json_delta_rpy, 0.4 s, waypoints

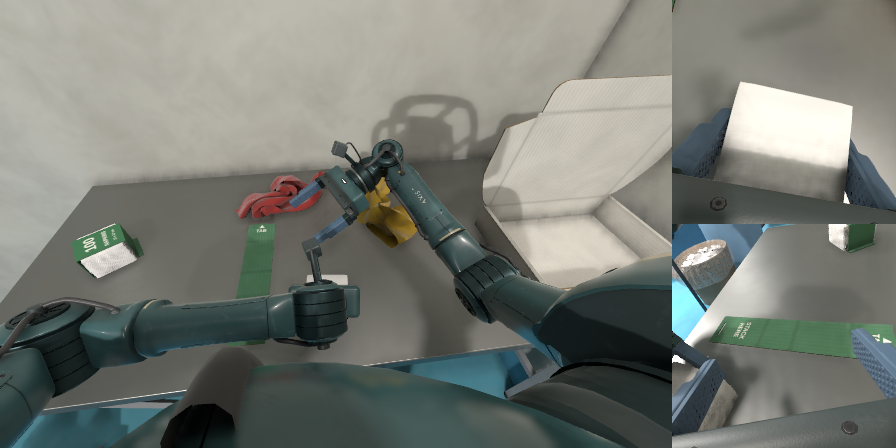R 502 -100 916, -13 90 -42, 99 14 -1, 110. L 369 -99 832, 54 -19 -82, -33 -94 0, 84. Base. Camera 105 -26 1316, 65 -23 -72, -33 -94 0

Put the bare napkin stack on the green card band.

{"right": {"position": {"x": 0.2, "y": 0.0, "z": 0.3}}, "left": {"position": {"x": -0.2, "y": 0.1, "z": -0.1}, "rotation": {"roll": 0.0, "pitch": 0.1, "yaw": -0.1}, "grip": 0.71}, "base": {"forward": -0.2, "left": 0.1, "turn_left": 0.0}}
